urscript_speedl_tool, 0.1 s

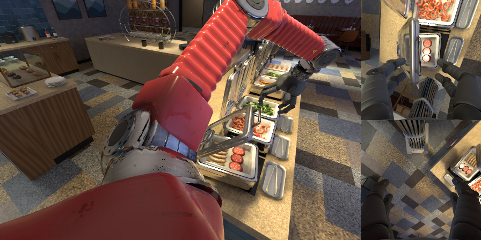R 358 125 64, 0 100 0, -21 0 98, 126, tips 18 -74 147, 18 74 147, -18 74 147, -18 -74 147. L 382 352 575, -18 95 26, 89 28 -37, 65, tips 19 41 146, 18 -40 147, -18 -40 147, -18 40 147. Camera 835, 0 60 80, 100 0 0

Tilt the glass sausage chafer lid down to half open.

speedl(in_tool([0.000, 0.000, 0.000, 0.00, 0.00, 0.00]), a=5) # right
rq_move(0) # right
set_thumb([0.000, 0.000, 0.000]) # right
set_index([0.000, 0.000, 0.000]) # right
set_middle([0.000, 0.000, 0.000]) # right
set_ring([0.000, 0.000, 0.000]) # right
speedl(in_tool([0.006, 0.003, -0.090, 0.00, 0.00, 0.00]), a=5) # left
rq_move(122) # left
set_thumb([0.000, 0.000, 0.000]) # left
set_index([0.000, 0.000, 0.000]) # left
set_middle([0.000, 0.000, 0.000]) # left
set_ring([0.000, 0.000, 0.000]) # left
